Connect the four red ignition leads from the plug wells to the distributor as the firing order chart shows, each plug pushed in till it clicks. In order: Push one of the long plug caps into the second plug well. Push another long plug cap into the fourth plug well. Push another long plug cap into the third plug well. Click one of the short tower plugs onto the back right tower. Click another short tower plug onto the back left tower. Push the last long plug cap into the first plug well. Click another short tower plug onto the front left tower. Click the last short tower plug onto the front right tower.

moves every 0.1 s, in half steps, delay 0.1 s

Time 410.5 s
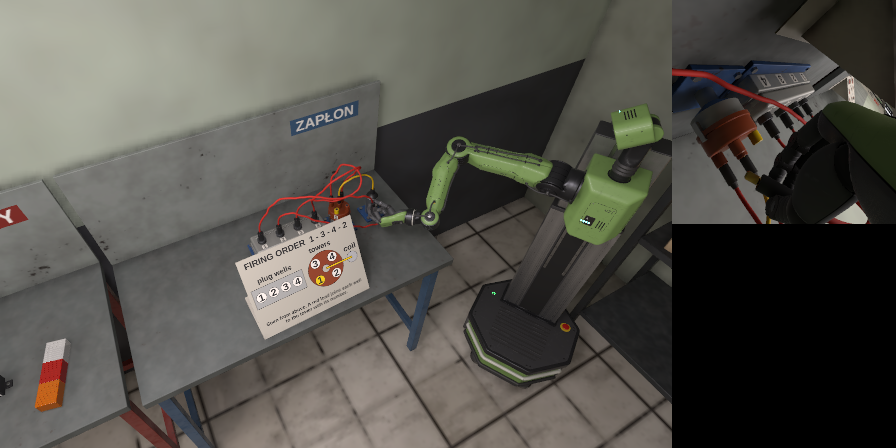C548 R537792533439484578424539448010t515533624i524558625m507558625r490543556e615754562

B556498470
R501500502 B558498469
B556499471
B549499475
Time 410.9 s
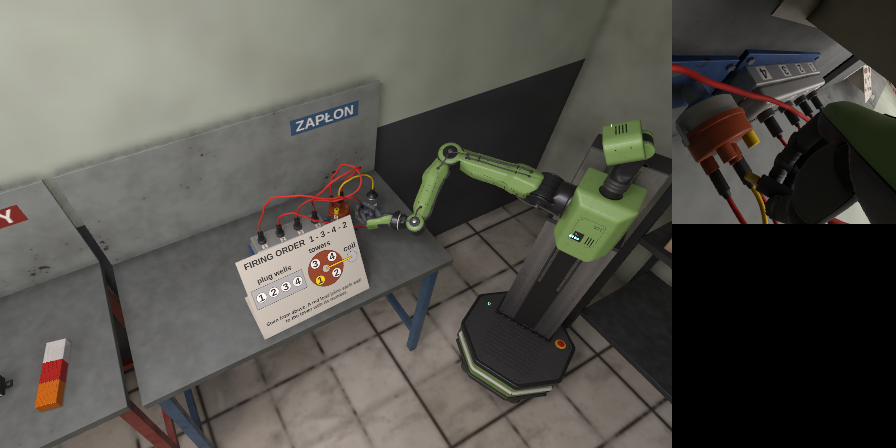C548 R525793532446484583419539456010t515533624i524558625m507558625r490543556e606754554

B539499478
B526499486
R504496504 B511500495
hold
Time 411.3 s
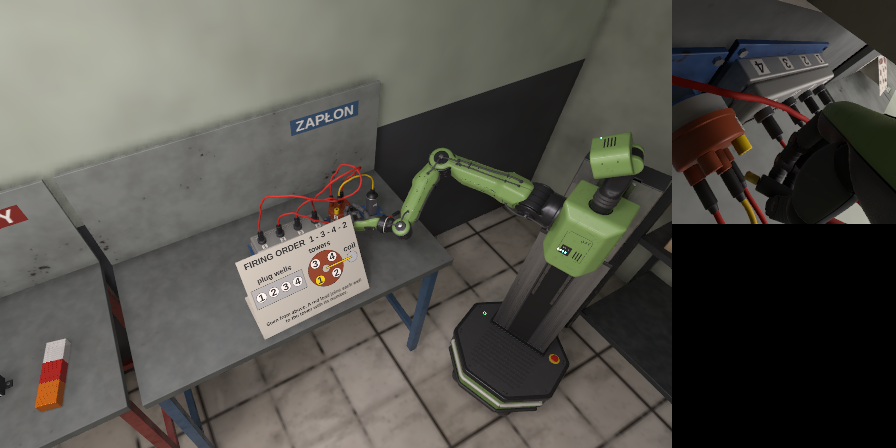C548 R516793531452484586417540461010t515533624i524558625m507558625r490543556e599753548

hold
hold
hold
hold
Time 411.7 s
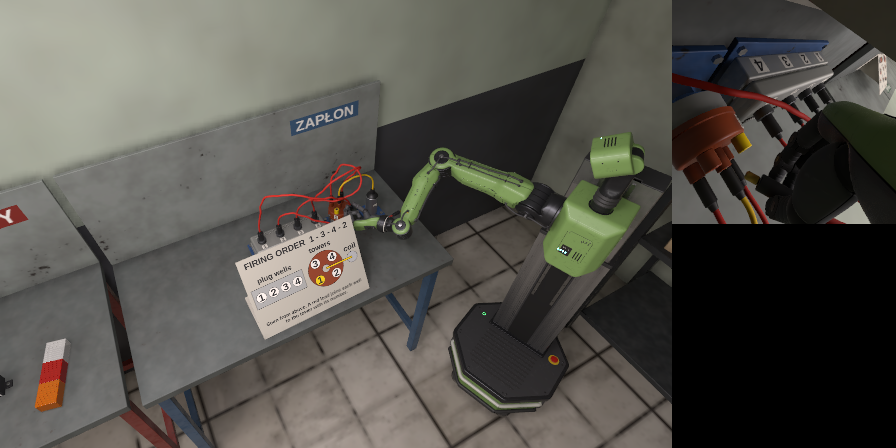C548 R516792531452484586417539461010t515533624i524558625m507558625r490543556e599754547

hold
R492496506493502504500
R480494510484502508500
R473494514479502511500
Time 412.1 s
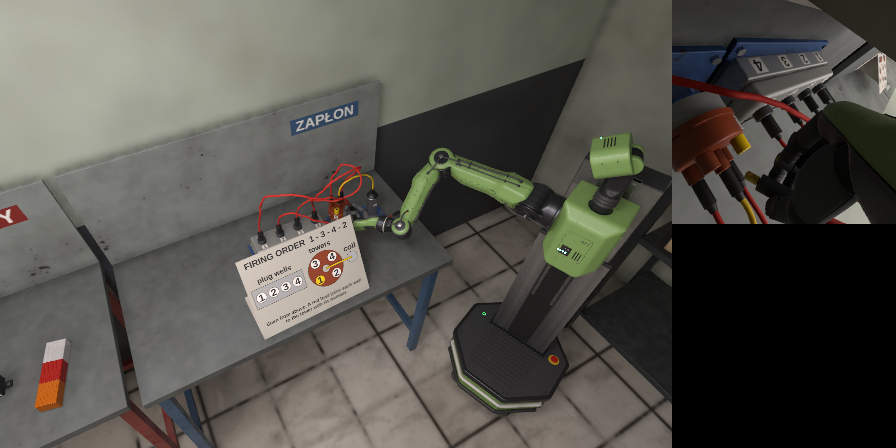C548 R515792531452485587416538460010t515533624i524558625m507558625r490543556e599754548

R472492515477504512500
R472492516475504513500
R472494516474502511500
R472496515474502511500
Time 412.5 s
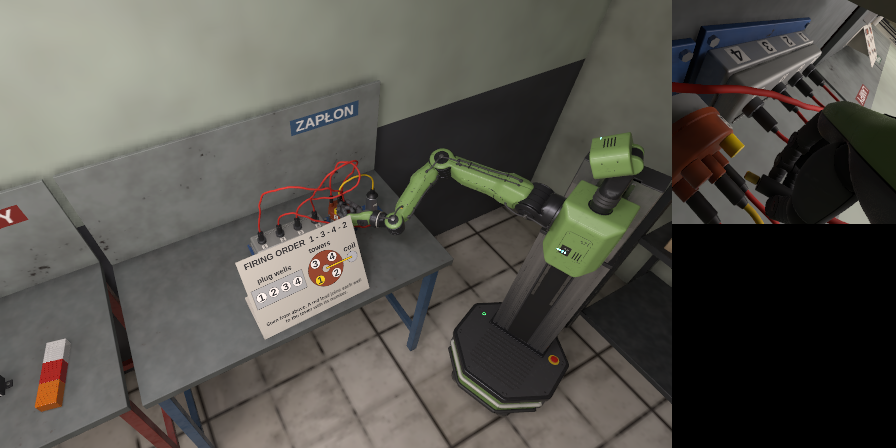C548 R509791535456497590412523457010t516533624i524558625m507558625r490543556e599755548

R474500515474502511500
R480504513478500509500
R485508510481500507500
R490510507488498504500
